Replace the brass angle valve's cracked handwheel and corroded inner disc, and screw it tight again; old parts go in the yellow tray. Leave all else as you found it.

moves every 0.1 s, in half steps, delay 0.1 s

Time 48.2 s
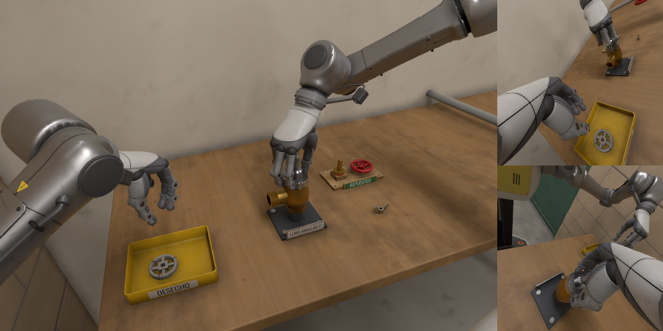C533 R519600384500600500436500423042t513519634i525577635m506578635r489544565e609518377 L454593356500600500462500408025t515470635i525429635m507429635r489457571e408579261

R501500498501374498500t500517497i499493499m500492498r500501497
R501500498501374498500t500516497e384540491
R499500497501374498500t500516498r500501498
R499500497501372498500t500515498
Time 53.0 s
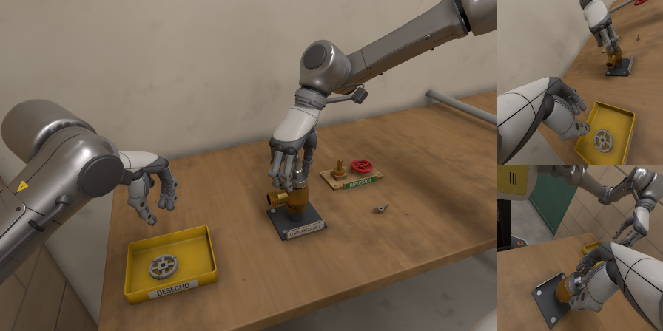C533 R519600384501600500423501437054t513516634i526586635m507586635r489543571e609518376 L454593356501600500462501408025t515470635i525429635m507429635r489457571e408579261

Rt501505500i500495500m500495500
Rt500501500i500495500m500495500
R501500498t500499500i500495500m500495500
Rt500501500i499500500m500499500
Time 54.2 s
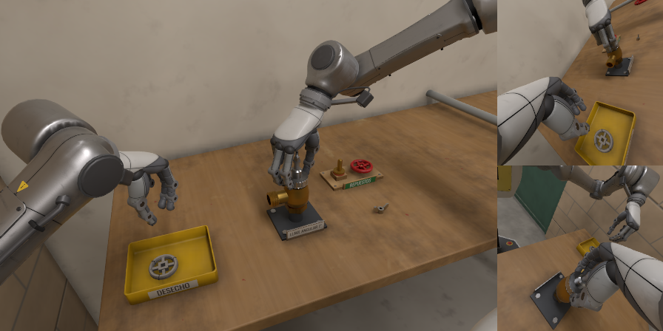C533 R520599384500600500423500436042t514520634i526578635m507579635r489544565e612517376 L454593356500600500462500408025t515470635i525429635m507429635r489457572e408579261

R501500498501380498500t501523495i499491498m500489497r500501497e398552514
R501500498501372498500t501521495i499492498m499491497r500501497
R499500497501372498500t501519496
R499500497501372498500t501518497i499493499m499492498r500501499e389532480
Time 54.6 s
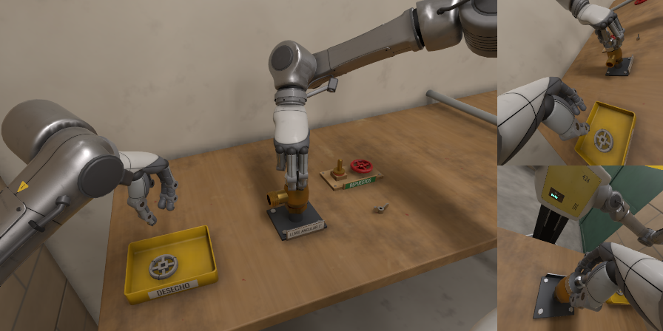C533 R520599384499600500496500400042t514520634i526578635m507579635r489545561e595526379 L454593356500600500462500408025t515470635i525429635m507429635r489457571e408579261

R499500497501374498500t501518497r500501499
R499500497501372498500t501520496i499491498m500490497
R499500497501372498500t501520496e431484457
R498500495503372499500t501519496
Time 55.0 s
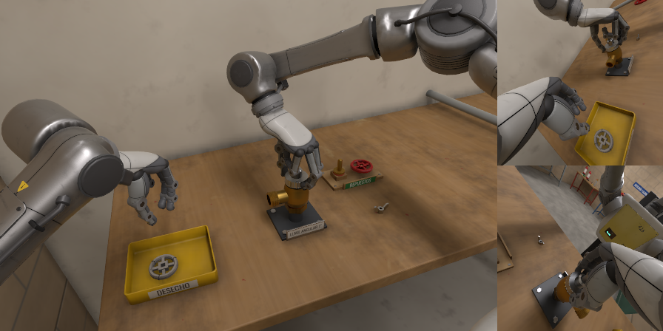C533 R520599384499600499575500434042t514520634i526578635m507579635r489546560e577531374 L454593356500600500462500408025t515470635i525429635m507429635r489457571e408579261

R498500495503372499500t501519496
R500500496503372499500t501520496
R500498496503372499500t501521496i498490498m499489497e515442470
R500498496503372499500t501522495i498489498
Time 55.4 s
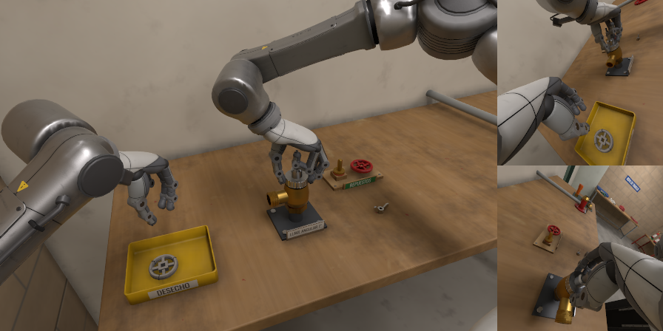C533 R520599384500600500599501517042t514521634i526579635m507579635r489546560e572523367 L454593356501600500462500408025t515470635i525429635m507429635r489457571e408579261

R500498496501372498500t501522495m500488497
R500498496500372500500t501521496
R502498496500372500500t501521496i499488498e587464512
R502498496499372502500t501520496
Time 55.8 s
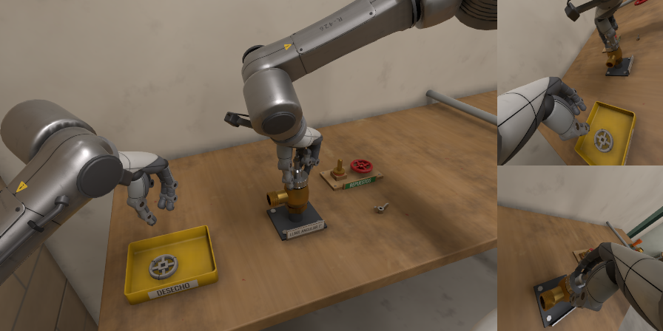C533 R519599384500600500549500587042t514521634i525579635m507580635r489546560e582513365 L454593356501600500462501408025t515470635i525429635m507429635r489457571e408579261

R500500496499372502500t501520496
R502500496499372502500t500519496e623516538
R502498496502390501500t500519496i498490498m500488497
R502498496501416503500t500519496m500489497
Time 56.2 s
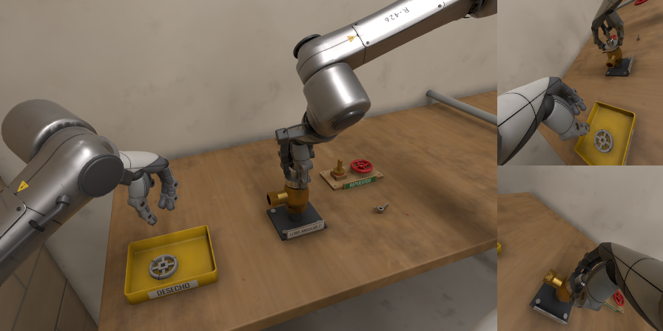C533 R520599384501600500464500593042t514521634i526578635m507579635r489546560e604511371 L454593356501600500462501408025t515470635i525429635m507429635r489457571e408579261

R501498498499448502500t500518496
R501494498499476502500t500518496
R501490498t500518496i499491498m500490497
R502486496t500519496
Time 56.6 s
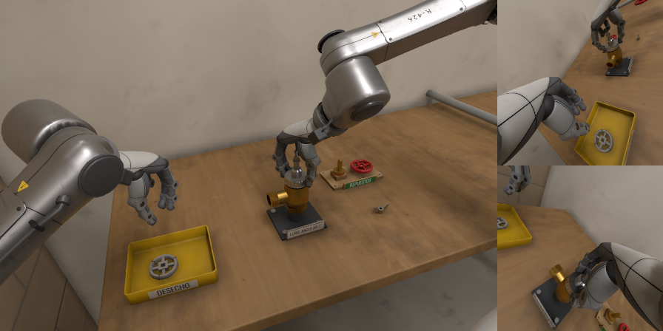C533 R519599384500600501436500577042t514520634i525578635m507579635r489546560e616516375 L454593356501600500462501408025t515470635i525429635m507429635r489457571e408579261

R502488496t500519496
Rt500519496
Rt500519496
Rt500519496
Rt500519496 Lt500499500
